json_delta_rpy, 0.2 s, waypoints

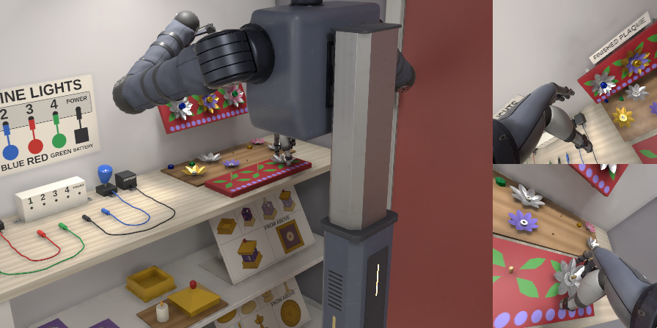R 444 -344 36, 0 0 -100, 92 -40 0, 58, tips 15 -3 125, 15 97 125, 6 44 74, -10 40 66, -21 39 59. L 591 -18 314, 0 0 -100, -100 0 0, 96, tips 15 12 123, 21 -106 124, 4 -106 125, -13 -107 122, -28 -104 102. Base. Camera -789 971 683, 69 -64 -35, -69 -73 -2

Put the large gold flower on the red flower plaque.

{"right": {"position": {"x": 0.1, "y": -0.1, "z": 13.8}, "rotation": {"roll": 0.0, "pitch": -0.1, "yaw": 0.5}, "grip": 0.60, "thumb": {"thumb_x": 0.1, "thumb_y": 0.4, "thumb_z": -0.1}, "index": {"index_x": 0.1, "index_y": -0.1, "index_z": 0.0}, "middle": {"middle_x": 0.0, "middle_y": 0.0, "middle_z": -0.6}, "ring": {"ring_x": 0.0, "ring_y": 0.0, "ring_z": 0.1}, "little": {"little_x": 0.4, "little_y": 0.1, "little_z": 0.2}}, "left": {"position": {"x": -0.6, "y": 0.1, "z": 0.6}}, "base": {"forward": 0.0, "left": 0.0, "turn_left": -0.1}}
